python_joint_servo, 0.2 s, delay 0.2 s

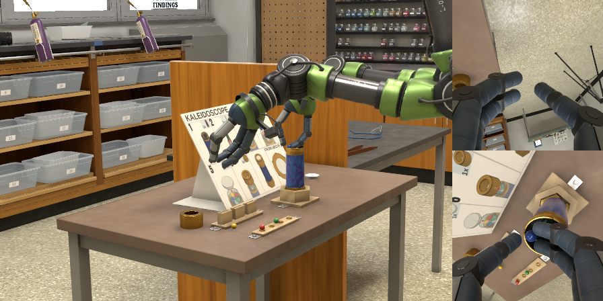R joints -6 6 91 41 -55 129, 592 -85 175, 20 21 -96, -67 -68 -29, 13, tips 0 -16 145, 12 15 147, -12 14 146. L joints 18 -22 123 -52 -61 -91, 409 423 238, 47 29 -84, -2 95 31, 14, tips 0 17 145, 12 -14 147, -12 -15 147. Torso joints 815. Base. Camera -581 1553 540, 64 -74 -19, -76 -65 -2
right.servo_j([-0.098, 0.100, 1.585, 0.717, -0.953, 2.250])
right.gripper.move(0.013)
right.move_thumb(0.000, -0.016, 0.145)
right.move_index(0.012, 0.015, 0.147)
right.move_middle(-0.012, 0.014, 0.146)
left.servo_j([0.306, -0.390, 2.151, -0.904, -1.063, -1.582])
left.gripper.move(0.014)
left.move_thumb(0.000, 0.017, 0.145)
left.move_index(0.012, -0.014, 0.147)
left.move_middle(-0.012, -0.015, 0.147)
torso.move(0.815)
base.move(0.000, 0.000, 0.000)

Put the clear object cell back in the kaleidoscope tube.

right.servo_j([-0.092, 0.106, 1.580, 0.737, -0.975, 2.222])
right.gripper.move(0.008)
right.move_thumb(0.000, -0.013, 0.145)
right.move_index(0.012, 0.012, 0.146)
right.move_middle(-0.012, 0.012, 0.146)
left.move_thumb(0.000, 0.016, 0.145)
left.move_index(0.012, -0.015, 0.146)
left.move_middle(-0.012, -0.015, 0.146)
